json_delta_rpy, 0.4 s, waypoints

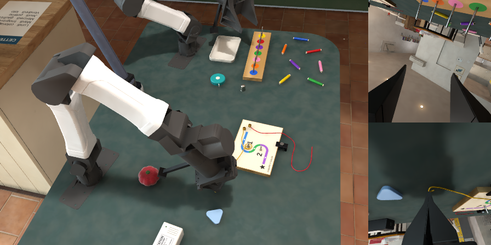R 402 -206 801, 46 22 -86, -43 90 0, 0. L 275 337 913, 91 -36 -20, 34 93 -15, 75. Camera 617 -631 1598, -37 56 -74, 88 46 -10

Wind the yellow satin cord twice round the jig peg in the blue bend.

{"right": {"position": {"x": -0.6, "y": -6.8, "z": -0.8}, "rotation": {"roll": 0.0, "pitch": 0.1, "yaw": 0.1}}, "left": {"position": {"x": -0.1, "y": 0.2, "z": 0.0}, "rotation": {"roll": 0.0, "pitch": 0.0, "yaw": 0.1}}}
